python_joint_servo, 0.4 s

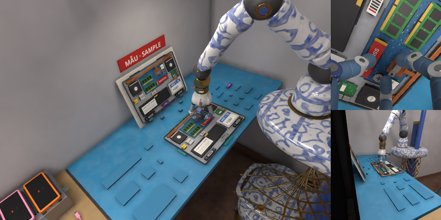R joints -44 41 -21 114 30 29 2, 435 187 52, 0 1 -100, 100 -1 0, 31, tips 0 -23 146, 21 12 146, -20 12 147. Torso joints 579. Base. Camera 3 794 775, 56 -49 -67, -74 -67 -12
arm.servo_j([-0.760, 0.719, -0.367, 1.997, 0.519, 0.510, 0.027])
arm.gripper.move(0.031)
arm.move_thumb(0.000, -0.023, 0.146)
arm.move_index(0.021, 0.012, 0.146)
arm.move_middle(-0.020, 0.012, 0.147)
torso.move(0.579)
base.move(0.000, 0.000, 0.000)

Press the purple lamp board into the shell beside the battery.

arm.servo_j([-0.545, 0.677, -0.379, 2.071, 0.534, 0.485, -0.229])
arm.move_thumb(0.000, -0.024, 0.146)
arm.move_middle(-0.021, 0.012, 0.147)
